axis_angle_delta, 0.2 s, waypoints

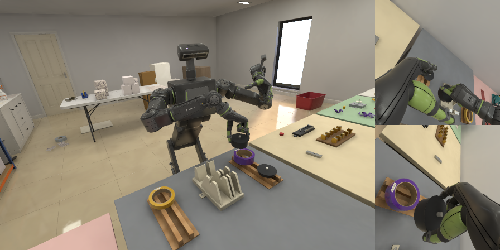R 517 13 182, 33 -4 -94, 13 99 0, 52, tips 15 1 125, 16 92 126, 6 45 63, -10 42 56, -22 42 51. L 420 187 348, 34 -90 -28, -81 -43 39, 96, tips 15 12 123, 21 -106 124, 4 -106 125, -13 -107 122, -28 -104 102. Base. Camera 1112 -463 580, -86 33 -39, 38 92 -7

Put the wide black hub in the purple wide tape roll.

right position: -1.9 4.2 -2.2; rotation: 0.10 0.06 0.99 4.0; gripper: 3.7; thumb: 0.0 1.4 0.0; index: 0.0 -1.4 0.0; middle: 0.0 0.0 0.0; ring: 0.0 0.0 0.0; little: 0.1 -0.1 0.0
left position: 0.0 0.0 0.0; rotation: 0.56 -0.82 -0.11 0.1
base: 0.0 0.0 0.0
